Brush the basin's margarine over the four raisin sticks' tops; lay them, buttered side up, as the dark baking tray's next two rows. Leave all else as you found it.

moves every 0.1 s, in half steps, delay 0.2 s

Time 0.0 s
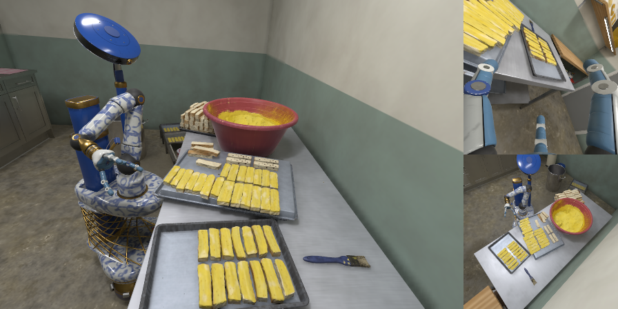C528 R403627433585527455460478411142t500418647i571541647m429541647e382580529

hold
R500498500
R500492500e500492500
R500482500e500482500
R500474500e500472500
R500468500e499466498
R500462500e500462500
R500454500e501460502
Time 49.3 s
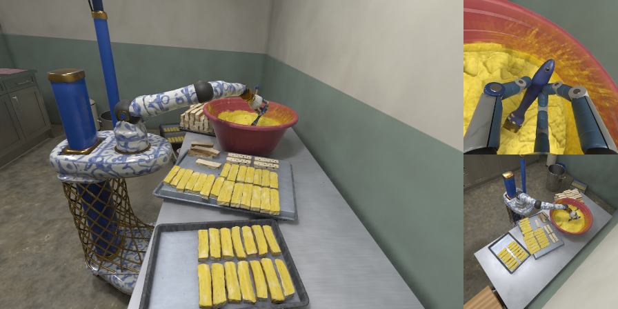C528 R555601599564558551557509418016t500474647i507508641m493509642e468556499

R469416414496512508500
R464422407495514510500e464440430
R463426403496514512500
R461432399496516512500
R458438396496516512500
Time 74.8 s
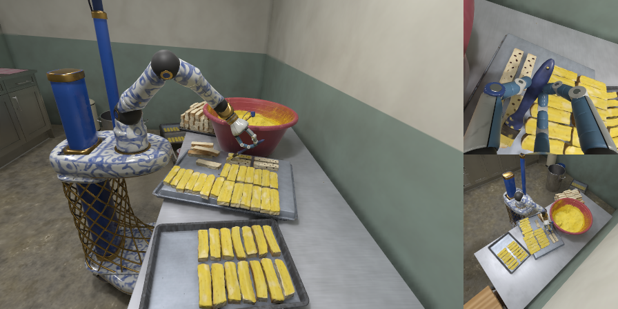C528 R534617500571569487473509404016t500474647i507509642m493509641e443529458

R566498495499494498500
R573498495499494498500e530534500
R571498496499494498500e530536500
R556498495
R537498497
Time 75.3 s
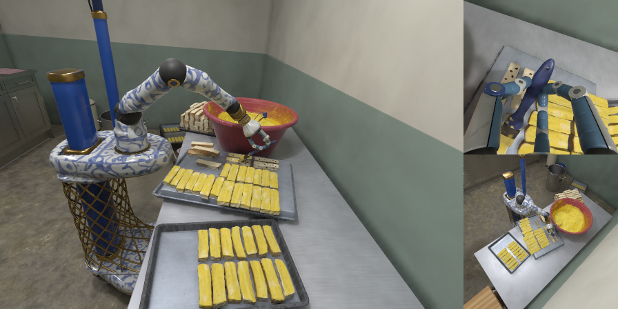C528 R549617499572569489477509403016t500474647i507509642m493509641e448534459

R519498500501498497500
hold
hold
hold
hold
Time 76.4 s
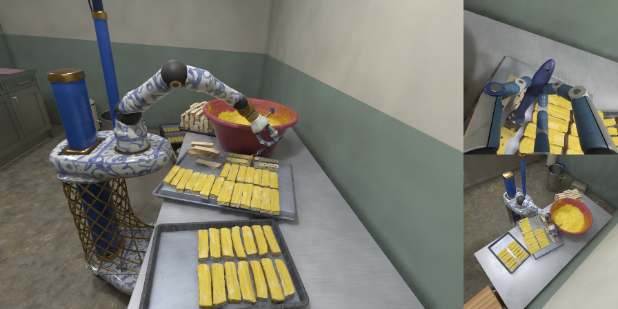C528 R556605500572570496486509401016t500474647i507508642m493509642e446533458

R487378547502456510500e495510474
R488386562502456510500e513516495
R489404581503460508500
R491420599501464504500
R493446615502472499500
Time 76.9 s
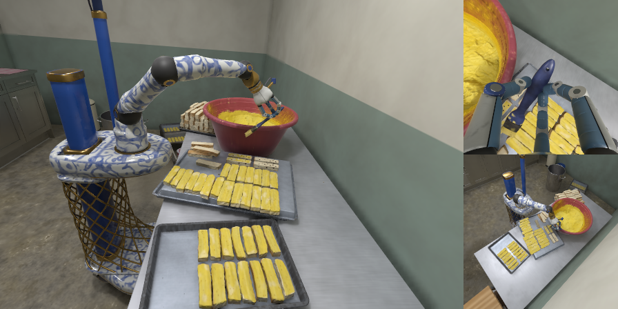C528 R552577510563575520517511402016t500474647i507508642m493509642e444533454

R493468626503476497500
R493494628504482492500
R495514627505484490500
R496532623504486488500
R495546621506488487500
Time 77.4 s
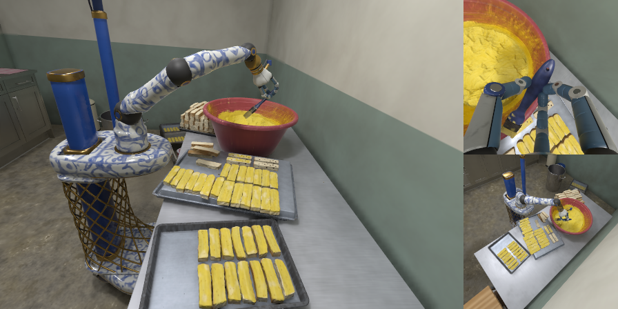C528 R550565545557573537543512411016t500474647i507508642m493509642e455536471

R495558617505490485500
R496566612505492485500
R495574604508492487500
R495580598508492487500
R496586589506494487500
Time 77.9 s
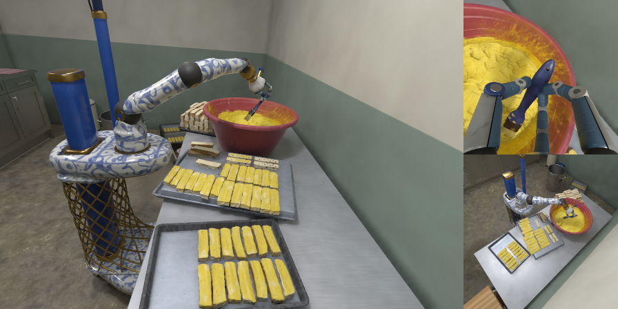C528 R550577574560566545552510415016t500474647i507508642m493509642e460540483

R496584576505494490500
R496580553504496492500
R498570530502498495500
R499554515
R502540506502500499500
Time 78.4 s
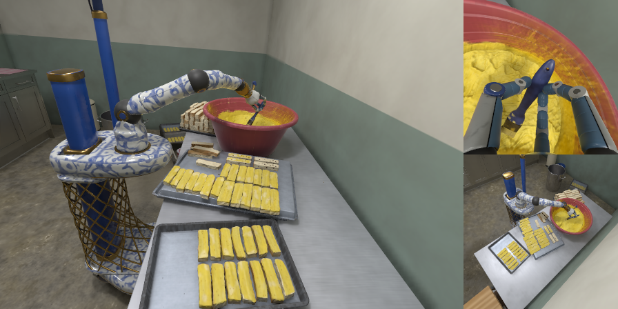C528 R549599597564558551558508419016t500474647i507508642m493509642e465548497

R511520507
R520506510
R524502513
R525496510
R520476501
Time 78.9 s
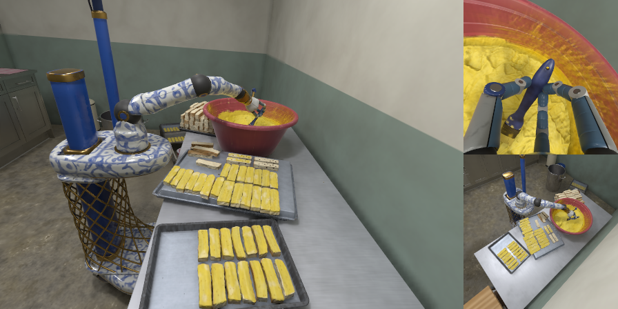C528 R552608600564557552558509419016t500474647i507508642m493508641e467554502

R518454485500500500500
R517430460e500484470
R518416438499502503500e496478455
R516410420496502508500
R514410410496502508500
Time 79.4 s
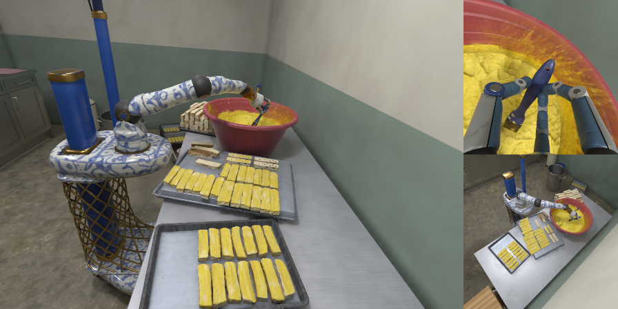C528 R557596595564557551558509419016t500474647i507508642m493509642e467552498

R512416404496502508500
R512420398497502510500
R511428394495502510500
R512432392495504510500
R512440385495504510500
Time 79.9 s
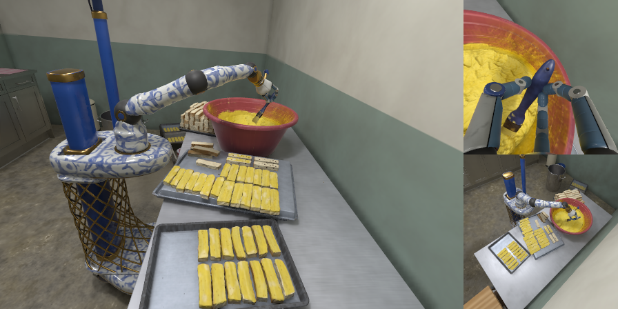C528 R560574570560563548555511417016t500474647i507508642m493509642e463545483

R510454381496504508500
R511472377498508507500
R510490375498510505500
R508516376499514503500
R506542383499518498500
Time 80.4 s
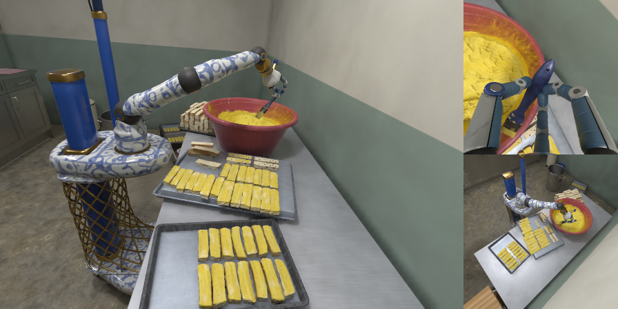C528 R563562541558568544551512415016t500474647i507508642m493509642e460543473

R505572402501526491500
R499590428502532489500
R494590455502532489500
R494578477501528491500
R494558489500520494500
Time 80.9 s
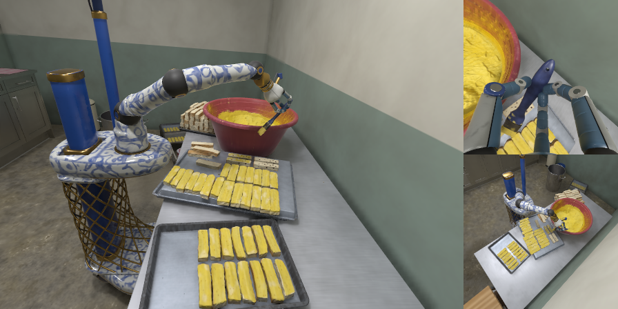C528 R565576513569565532533510406016t500474647i507508642m493509642e451542453

R494536496501512496500
R497516499499506498500
R498504501
hold
hold
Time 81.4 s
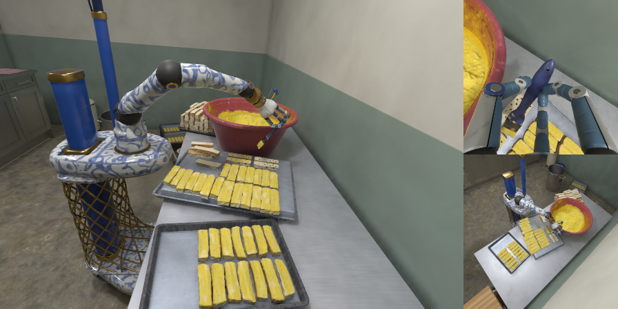C528 R564589509577560520518509402016t500474647i507508642m493509642e447535455

hold
hold
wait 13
R502508495501504502500
R505518492501510504500
R507530485503516508500
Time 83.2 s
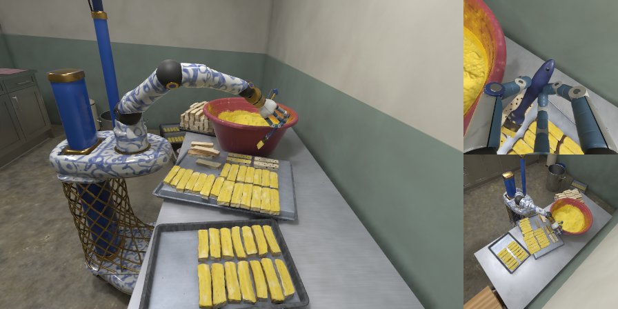C528 R564590509577561519517509402016t500474647i507508642m493509642e447535456

R508542482502522510500
R508552482502526512500
R510558486502528512500
R508560499502526510500
R507560512502522506500
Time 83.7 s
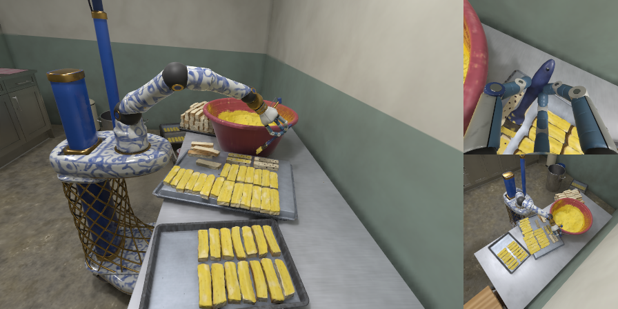C528 R566601505574567507499512401016t500474647i507508642m493509642e451538459

R511554519501516502500
R519546517499510503500
R521534511
R517522505500502500500
R511510500
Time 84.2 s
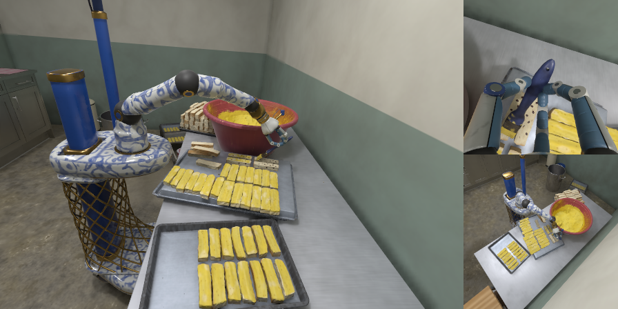C528 R570617508571571496482513402016t500474647i507508642m493509642e460546469

R511502500
R521500499
R533498497499498498500
R549498495
R564496496499498496500
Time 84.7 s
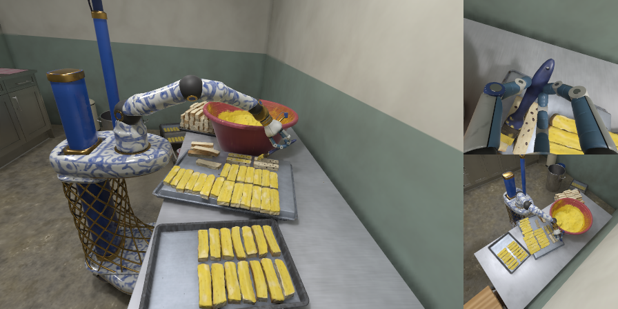C528 R576618508571571497483513402016t500474647i507509642m493509642e463551471

R573496495499498496500
R570494494499496496500
R556496495
R537496497498500494500
R506490498
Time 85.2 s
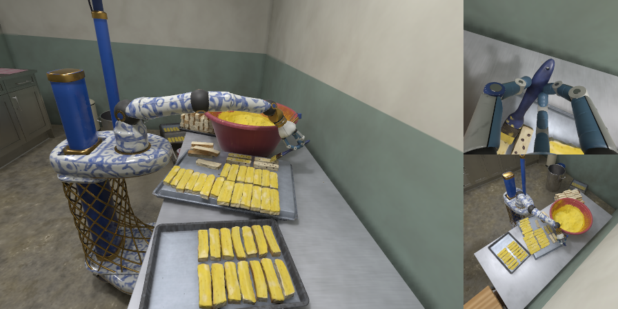C528 R593617506571570498485512402016t500474647i507508642m493509642e471567481

R473484501
R437484504500502500500
R413492506501502502500e461416440
R402500506501504504500e458422447
R413506506
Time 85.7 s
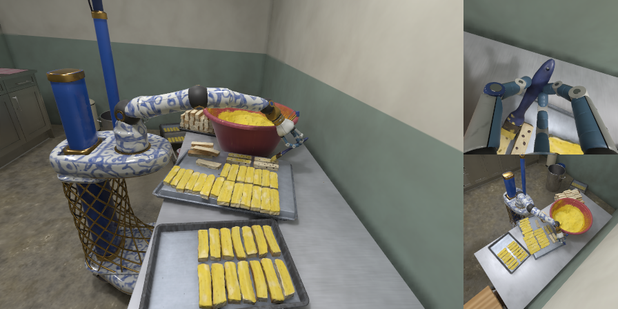C528 R583615507573569496484512402016t500474647i507508642m493509642e466555473

R446512505501502504500
R482516502
R501514502501500504500
R505508502
R507502502
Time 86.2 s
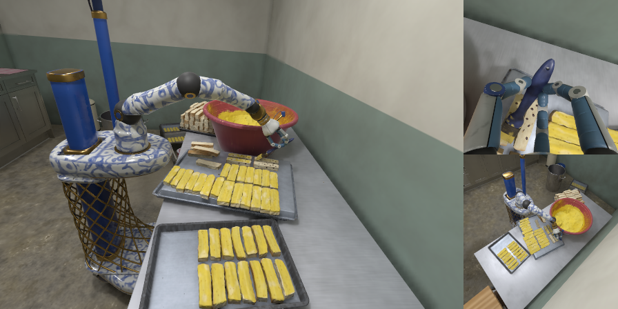C528 R571617508571570496482512402016t500474647i507509642m493509642e461546469

R509500501
R519500500
R535498496499500498500
R551498494499498496500
R564496496
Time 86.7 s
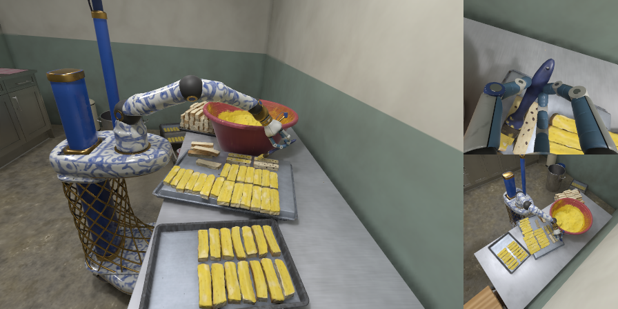C528 R574618508571571496482513402016t500474647i507509642m493509642e462549470

R572494493499496496500
R572496493
R557496494499498496500
R539498496
R520498497
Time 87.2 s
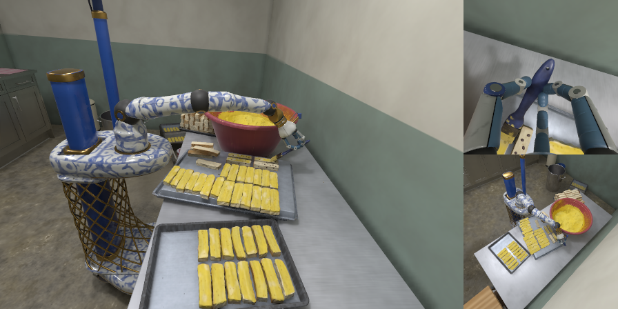C528 R592617506571570498485512402016t500474647i507509642m493509642e470564478

R506498500499500496500
hold
hold
R502500499
hold
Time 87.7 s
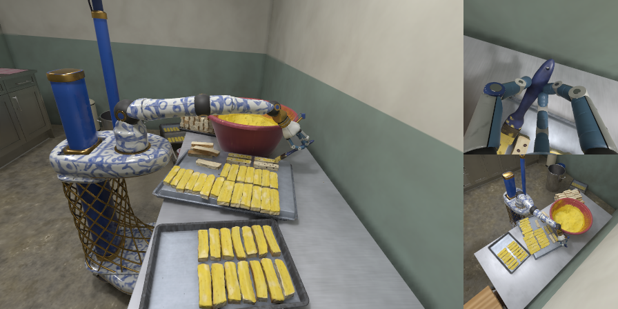C528 R595617506572569498486512402016t500474647i507509642m493509642e472569484

R500494500
R498478501
R494452500500496500500
R487422500500488500500
R478400504501480502500
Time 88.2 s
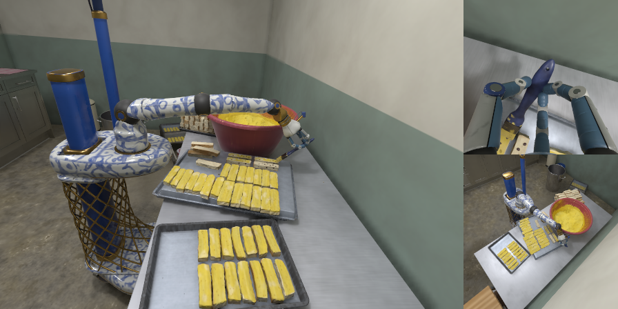C528 R595612506573569498487512402016t500474647i507508642m493509642e471567483

R469386507501472502500
R462382514499466503500
R459382521499464504500
R457388535501466504500
R453400551501466502500
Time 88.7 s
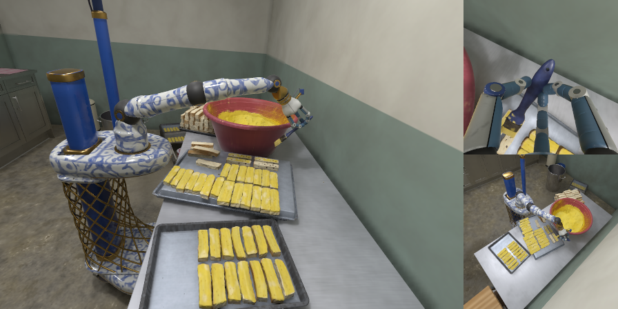C528 R586582509570570516512511401016t500474647i507508642m493509642e466554477

R449414570501468502500
R447436589501472502500
R448460604500476500500
R451484611501480497500
R452504615502484495500
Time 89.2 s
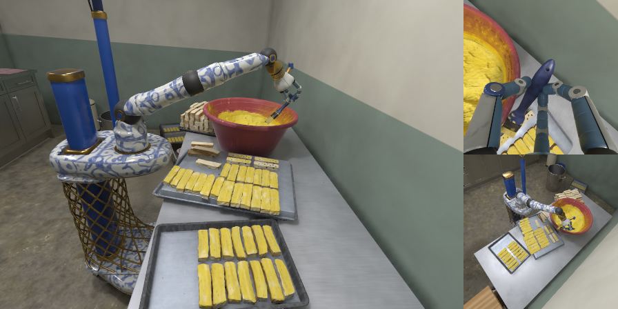C528 R573563530562570534538511408016t500474647i507508642m493509642e462545480

R454524614504486494500
R457536611504488494500
R460548608504490492500
R462558605504492492500
R464564600504492492500
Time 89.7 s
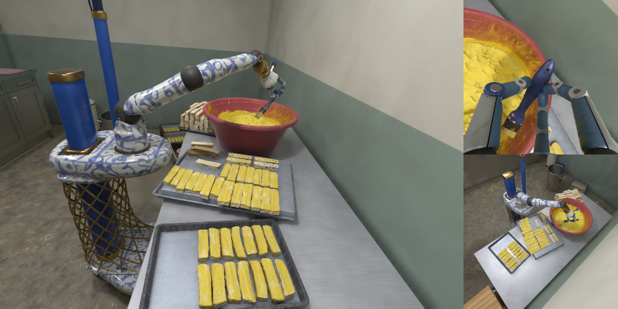C528 R562567558562566542548510413016t500474647i507508642m493509642e461542481

R465570598505492492500
R468576594505492492500
R471580589504492492500
R473582578504494494500
R478578561504496494500
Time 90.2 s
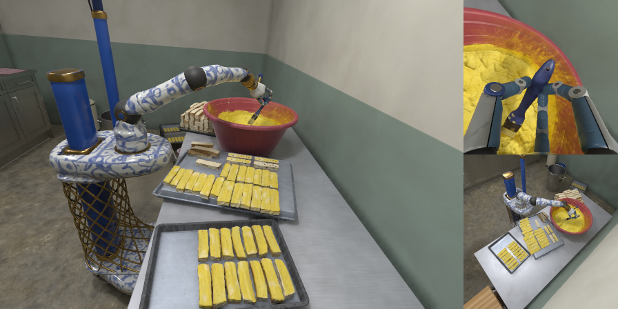C528 R553588588564559549556509417016t500474647i507508642m493509642e463545492

R485570542
R492560524501498497500e511526517
R496546512e511524507
R502530506
R513514508
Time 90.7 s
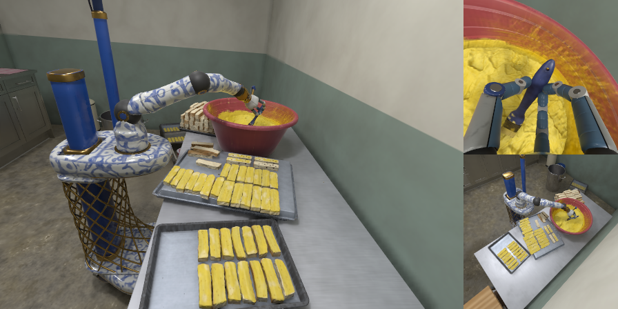C528 R549605599564556552558509419016t500474647i507508642m493509642e465550499

R523502511
R526500512
R524490508
R518472498500500500500
R518448479
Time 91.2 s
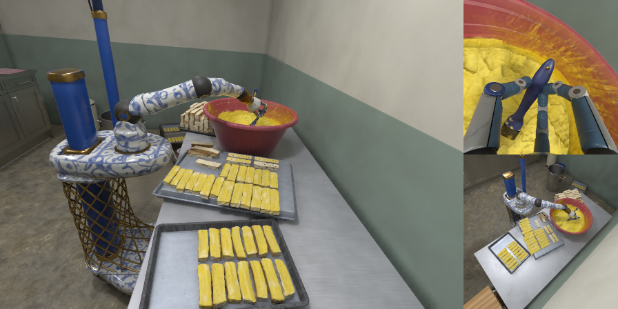C528 R554607601564557552558509419016t500474647i507509642m493508642e467556504

R522424454499502503500
R523414434496504506500
R522414420495504508500
R521416412495504510500
R522418403495506510500
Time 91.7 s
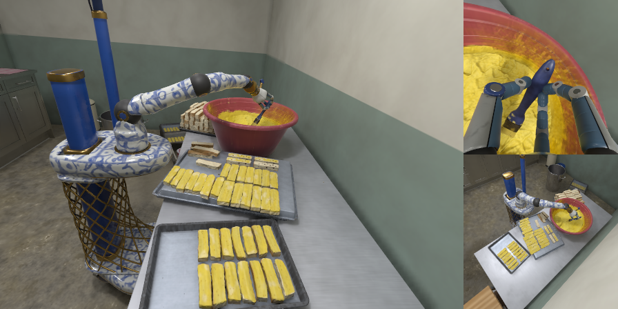C528 R559591590563560549556509418016t500474647i507508642m493509642e466552499

R521422399495506510500
R520430397495506510500
R522438392495508510500
R523448387495508510500
R523458381495510508500
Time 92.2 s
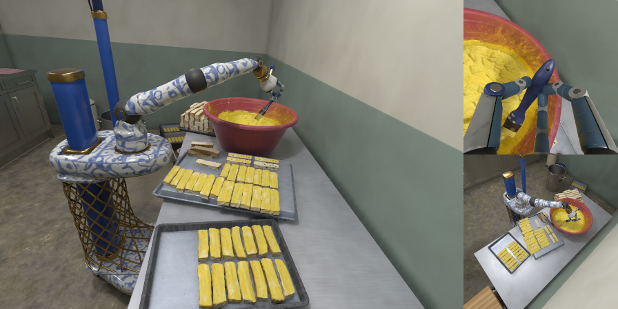C528 R565570563560567544551510415016t500474647i507508642m493509642e464546488

R522474379496512508500
R521492377498514505500
R522514379499518503500
R520538386498524501500
R516562398499530498500
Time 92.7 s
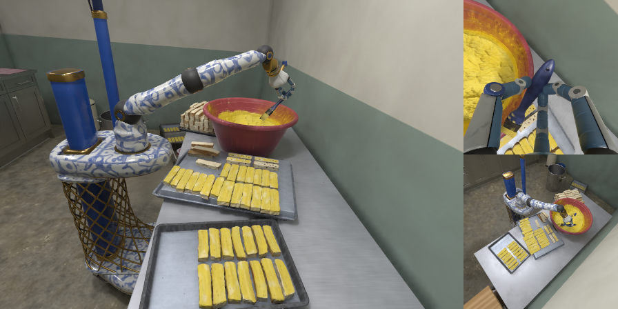C528 R571563531560572536541511410016t500474647i507508642m493509642e462544480

R511580419499536496500
R504586445499542498500
R499586473501544497500
R497582492501544497500
R495572504500540500500
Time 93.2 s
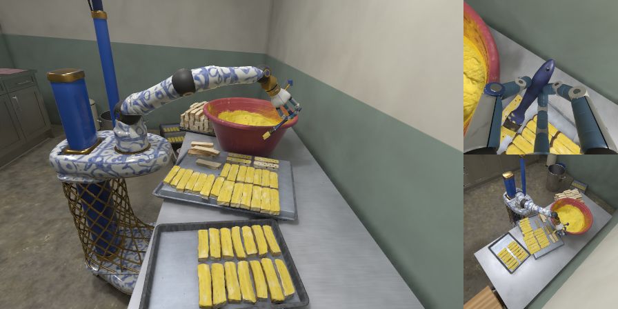C528 R574585508570571512506511401016t500474647i507508642m493509642e457542465

R493560511498536501500
R493544511500528500500
R495530510500520500500
R498518507500512500500
R499506504500506500500
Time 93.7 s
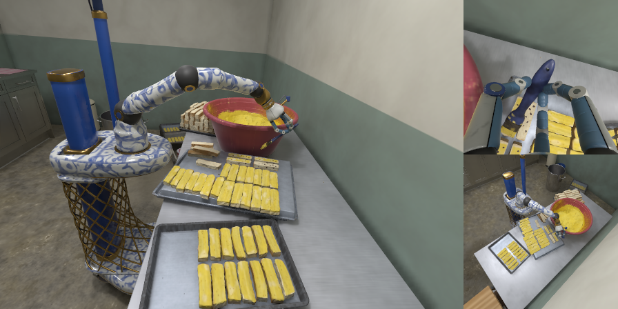C528 R573600509571570492477511403016t500474647i507508642m493509642e459541474

hold
hold
hold
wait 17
R491504493498496501500
R479512484497492499500
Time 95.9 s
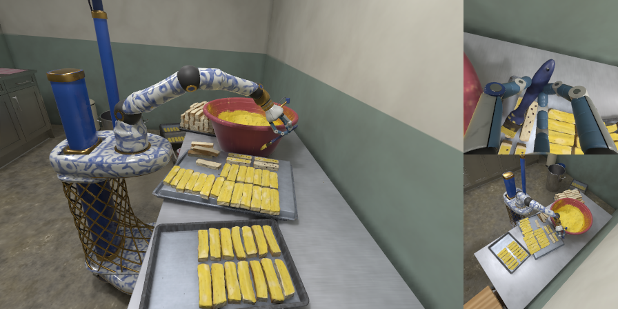C528 R573601510570570490475511404016t500474647i507508642m493509642e460541475

R467520474499486496500
R462526467498480494500e468480446
R467534467497480497500
R480538473497484497500
R500542483499490498500
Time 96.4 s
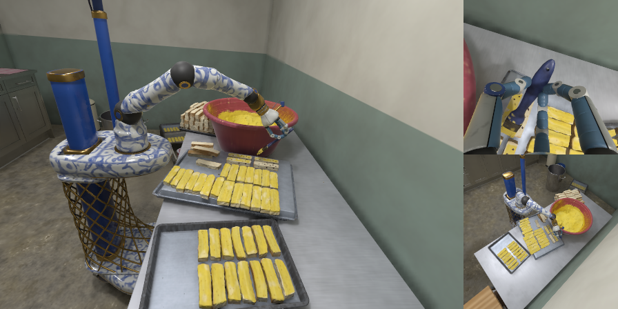C528 R567605505573568495485510402016t500474647i507508642m493509642e454537467

R518540491500494500500
R525530497
R519520500
R511508500
R511502500
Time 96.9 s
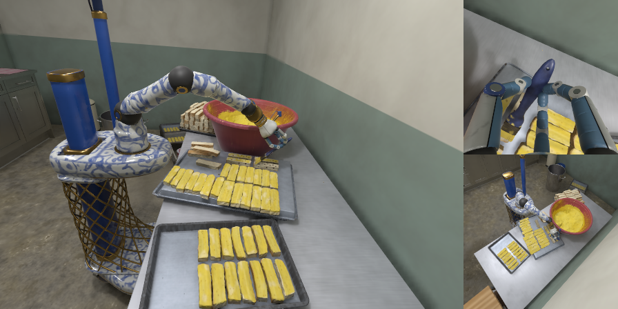C528 R568615501574567501494508401016t500474647i507509642m493509642e456542463

R520500497
R534500494
R552500492
R567496491
R575496490
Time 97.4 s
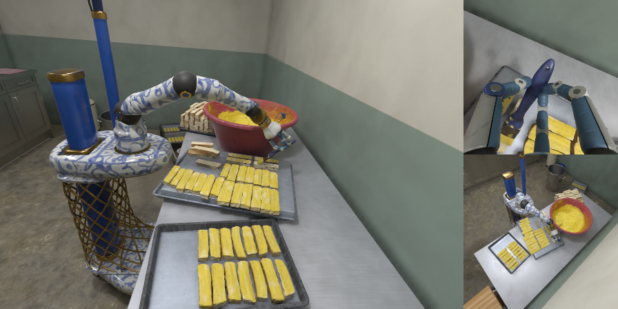C528 R573616500574567501494508401016t500474647i507509642m493509642e459546464

R573498491
R559500492
R537498495
R504488499
R470482500
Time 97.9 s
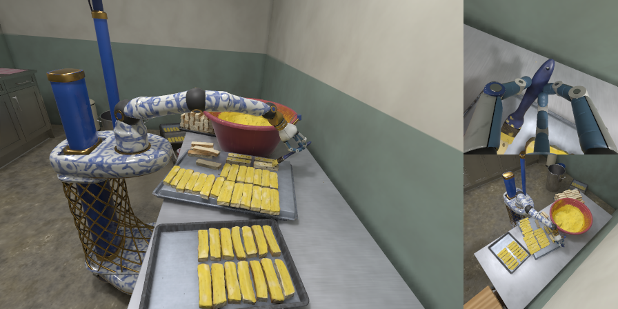C528 R591616498573568501494509401016t500474647i507509642m493509642e468562472

R436482504
R410490511e448412455
R400498513e447418464
R409504512
R444510510
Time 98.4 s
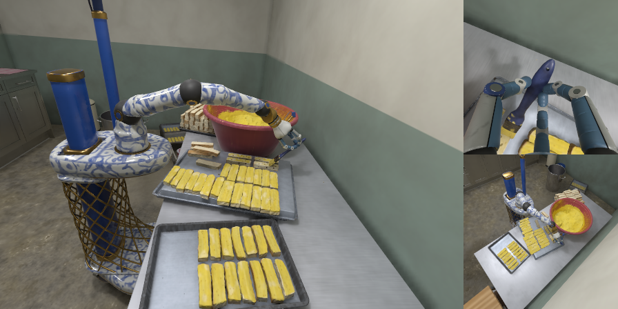C528 R578613499575566501494508401016t500474647i507508642m493509642e459546464

R481514507
R501514504
R507510502
R506504500
R510502498
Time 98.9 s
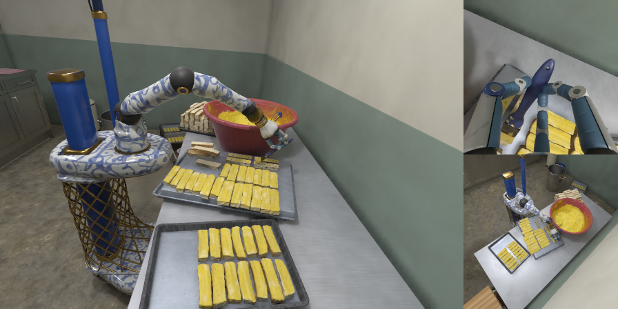C528 R568615501575567501494508401016t500474647i507509642m493509642e456542463

R520500497
R534498494
R553498494
R568498493
R572500489
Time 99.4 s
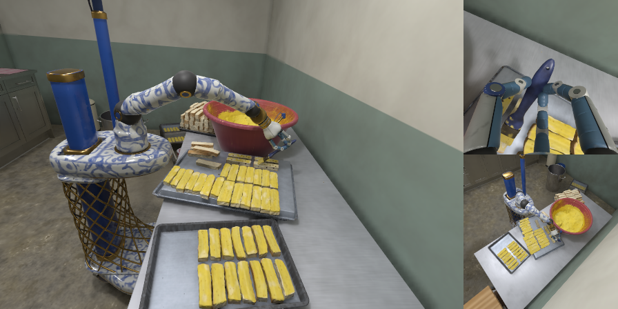C528 R574616500574567501494508401016t500474647i507509642m493509642e460548465

R572498489
R559498492
R541498496
R520498497
R508498497
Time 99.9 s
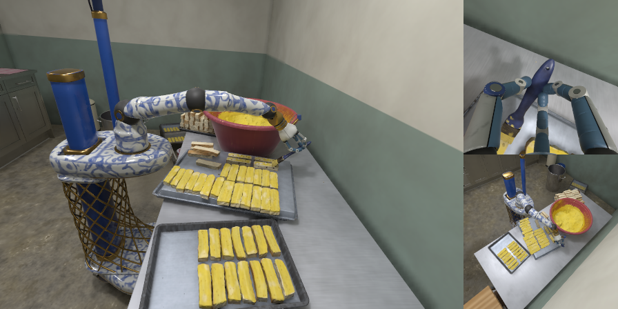C528 R592616498573568501494509401016t500474647i507509642m493509642e469564473

hold
hold
R500500500
hold
hold
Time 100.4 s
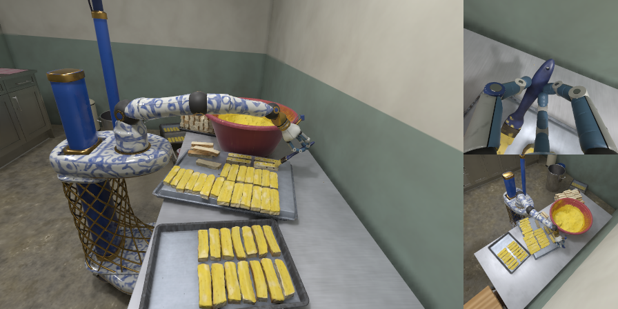C528 R593616497574567501494508401016t500474647i507509642m493509642e469565474

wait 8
R497482499
R490462495499500498500
R465450485501502496500
R437450474501504496500
R410460462501508497500
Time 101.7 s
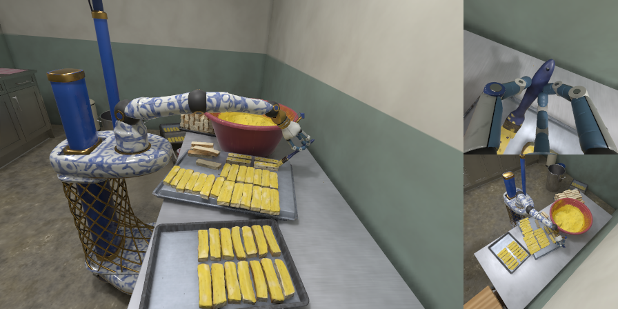C528 R593612497575567501494508401016t500474647i507508642m493509642e468562473

R390476455500510500500e420396448
R380490452501510502500e416406456
R378498451502510506500
R380502452504510511500
R381504454505512515500
